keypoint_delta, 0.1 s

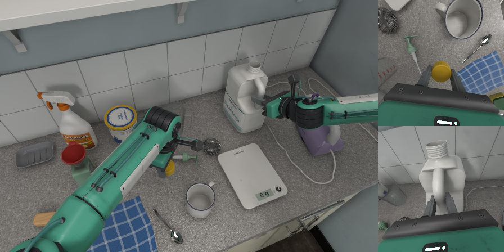R 264 634 645, -47 45 76, 85 0 53, 24. L -51 686 389, 1 100 0, -36 0 -93, 46. Camera 1717, 2 78 63, 100 -3 0

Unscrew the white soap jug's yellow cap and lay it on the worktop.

R500502501520503512480503486 L492551497500500513501500490
